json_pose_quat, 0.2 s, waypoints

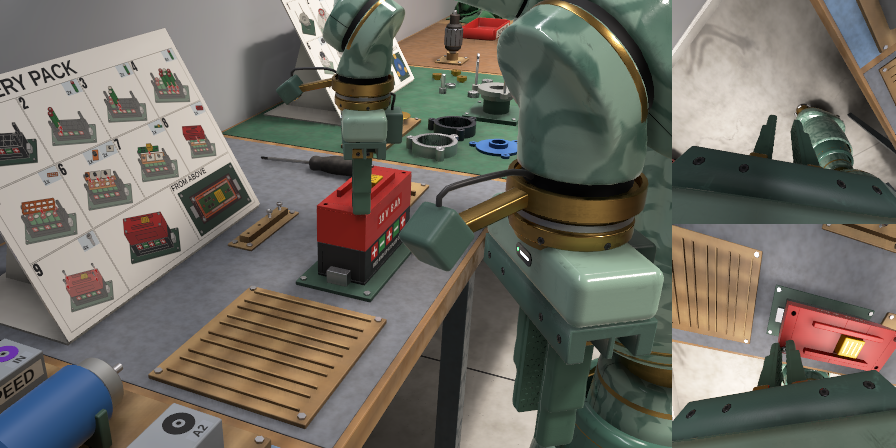R 433 17 111, 0 0 -100, -3 -100 0, 8. L 365 485 176, 0 0 -100, 14 -99 0, 21. Base. Camera 509 838 467, -5 -90 -42, -100 6 0
{"right": {"position": [0.433, 0.017, 0.111], "rotation": [0.002, 1.000, -0.017, 0.001], "gripper": 0.008}, "left": {"position": [0.365, 0.485, 0.176], "rotation": [0.001, 0.998, 0.069, 0.000], "gripper": 0.021}, "base": [0.000, 0.000, 0.000]}

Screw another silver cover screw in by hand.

{"right": {"position": [0.432, 0.018, 0.111], "rotation": [-0.001, 0.872, -0.489, 0.000], "gripper": 0.000}, "left": {"position": [0.364, 0.486, 0.175], "rotation": [0.001, 0.998, 0.065, 0.001]}, "base": [0.000, 0.000, 0.001]}
